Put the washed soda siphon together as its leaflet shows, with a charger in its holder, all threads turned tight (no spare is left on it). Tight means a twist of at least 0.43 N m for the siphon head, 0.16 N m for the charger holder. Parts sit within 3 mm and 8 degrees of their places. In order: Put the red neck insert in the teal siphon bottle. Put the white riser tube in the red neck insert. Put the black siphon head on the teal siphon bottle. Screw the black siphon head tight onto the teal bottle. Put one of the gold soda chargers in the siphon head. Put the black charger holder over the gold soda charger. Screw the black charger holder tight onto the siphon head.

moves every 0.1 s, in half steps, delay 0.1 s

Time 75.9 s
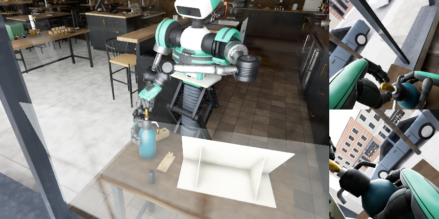C531 R477667470568501427427500432086t515491624i521591626m504592626r487591622l472591609e478639598 L479626470499600501588501547025t515474624i523434626m506434625r490458557l478459551e586574468

L500464500r500501504l501501504
L501452496t500501500i501498500m500498500r500502507l501501506
L504448478498492499500t500505500i501495500m500495500r500501505
L508462456498482499500r500501504l500501504
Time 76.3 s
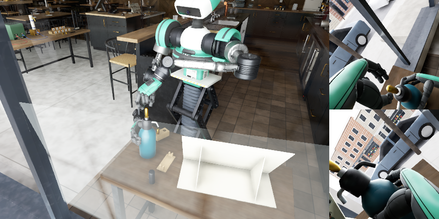C531 R477667470568501427427500432086t515491624i521591626m504592626r487591622l472591609e478639598 L479618469499600500587501549033t515477624i524429626m506429625r490460564l479461557e586571468

L513504428500470500500r500500502l500500502
L517550408500462500500e504512500
L519582402500456500500e494522500
L517592406500452500500e485528501
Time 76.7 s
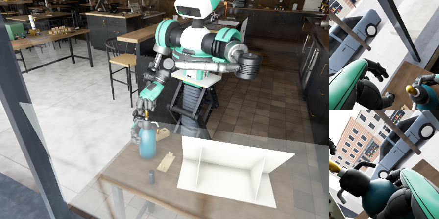C531 R477667470568501427427500432086t515491624i521591626m504592626r487591622l472591609e478639598 L482624452499600500573501568040t515480624i524426626m506426625r490460566l478461559e587573468

L515598411500450500500
L514602415498448499500
L513606422498450499500
L513608428498452499500
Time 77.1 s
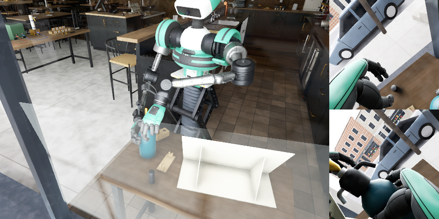C531 R477667470568501427427500432086t515491624i521591626m504592626r487591622l472591609e478639598 L485644435499600500546500589040t515480624i524426626m506426625r490460566l478461559e581581469

L511612433498456499500e447546516
L510612442497462501500e443548519
L507594460497476501500e456542519
L504572480
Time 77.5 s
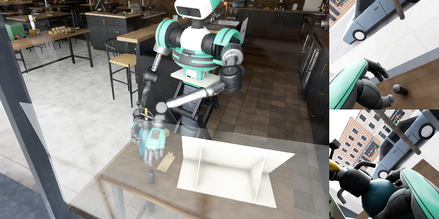C531 R477667470568501427427500432086t515491624i521591626m504592626r487591622l472591609e478639598 L487666423499600501522500598040t515480624i524426626m506426625r490460566l478461559e571590472

L500536494
hold
L500500500
hold
